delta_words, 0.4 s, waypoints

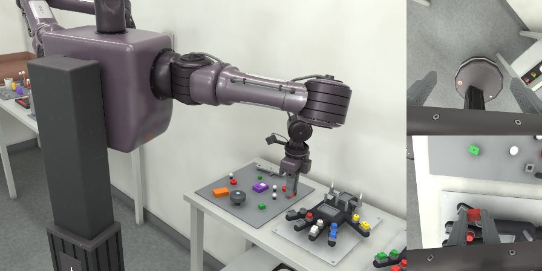R 276 635 1014, 0 100 1, 58 0 81, 18. L -287 432 1440, 0 100 0, 99 0 -13, 110. Base. Camera 747, 0 41 91, 100 -1 0

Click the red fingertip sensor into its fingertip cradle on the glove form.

R right 14 down 12 near 67 cw 16 close 18 L right 0 B500500500
